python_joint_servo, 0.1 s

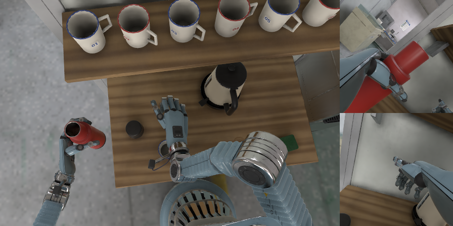R joints 143 12 -121 119 -131 71 -8, 507 133 218, 29 30 -91, 95 -16 25, 0, tips 66 133 68, 23 103 105, 5 107 112, -13 100 107, -32 89 90. L joints 82 114 -125 108 -111 -54 -73, 473 390 254, 31 -95 -2, -95 -31 0, 60, tips 16 -42 130, 25 -118 128, 6 -118 128, -11 -123 123, -27 -150 108. Torso joints 327. Camera 302 127 1153, 22 -2 -98, -13 -99 0
right.servo_j([2.504, 0.214, -2.119, 2.083, -2.283, 1.233, -0.133])
right.gripper.move(0.000)
right.move_thumb(0.066, 0.133, 0.068)
right.move_index(0.023, 0.103, 0.105)
right.move_middle(0.005, 0.107, 0.112)
right.move_ring(-0.013, 0.100, 0.107)
right.move_little(-0.032, 0.089, 0.090)
left.servo_j([1.435, 1.986, -2.185, 1.885, -1.932, -0.948, -1.282])
left.gripper.move(0.060)
left.move_thumb(0.016, -0.042, 0.130)
left.move_index(0.025, -0.118, 0.128)
left.move_middle(0.006, -0.118, 0.128)
left.move_ring(-0.011, -0.123, 0.123)
left.move_little(-0.027, -0.150, 0.108)
torso.move(0.327)

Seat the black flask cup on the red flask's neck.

right.servo_j([2.441, 0.197, -2.071, 1.995, -2.301, 1.169, -0.334])
right.move_thumb(0.066, 0.134, 0.068)
right.move_ring(-0.012, 0.100, 0.106)
left.servo_j([1.436, 1.991, -2.182, 1.887, -1.937, -0.942, -1.281])
left.gripper.move(0.045)
left.move_thumb(0.015, -0.053, 0.130)
left.move_index(0.024, -0.102, 0.125)
left.move_middle(0.006, -0.109, 0.126)
left.move_ring(-0.011, -0.119, 0.122)
